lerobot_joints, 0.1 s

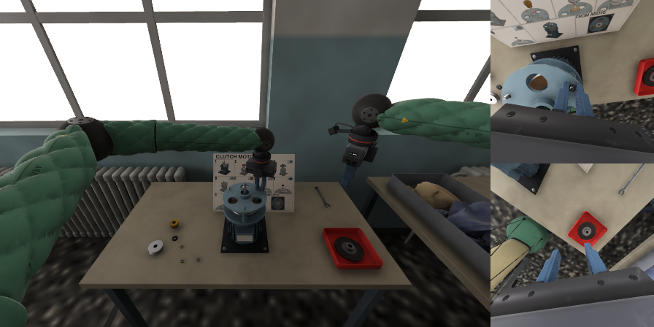R joints 115 65 -106 122 -78 90 6, 634 -329 372, 0 0 -100, 77 -64 0, 46. L joints 96 22 -100 98 94 -81 -127, 759 -65 238, 0 0 -100, -38 -93 0, 14. Torso joints 685. Base. Head 0 30. Camera 155 -5 709, 86 0 -51, 0 -100 0
{"right_j1.pos": 115.5, "right_j2.pos": 64.9, "right_j3.pos": -106.4, "right_j4.pos": 122.3, "right_j5.pos": -78.0, "right_j6.pos": 90.0, "right_j7.pos": 5.8, "right_grip.pos": 42, "left_j1.pos": 96.1, "left_j2.pos": 21.7, "left_j3.pos": -100.0, "left_j4.pos": 97.5, "left_j5.pos": 94.2, "left_j6.pos": -81.1, "left_j7.pos": -127.1, "left_grip.pos": 13, "t1.pos": 685.4, "forward.pos": 0.0, "left.pos": 0.0, "turn_left.pos": 0.0, "pan.pos": 0.0, "tilt.pos": 30.1}

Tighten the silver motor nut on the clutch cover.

{"right_j1.pos": 115.4, "right_j2.pos": 64.9, "right_j3.pos": -106.4, "right_j4.pos": 122.2, "right_j5.pos": -78.0, "right_j6.pos": 90.0, "right_j7.pos": 5.8, "right_grip.pos": 42, "left_j1.pos": 96.2, "left_j2.pos": 21.5, "left_j3.pos": -100.1, "left_j4.pos": 97.4, "left_j5.pos": 94.3, "left_j6.pos": -81.5, "left_j7.pos": -127.1, "left_grip.pos": 24, "t1.pos": 685.5, "forward.pos": 0.0, "left.pos": 0.0, "turn_left.pos": 0.0, "pan.pos": -0.1, "tilt.pos": 30.2}
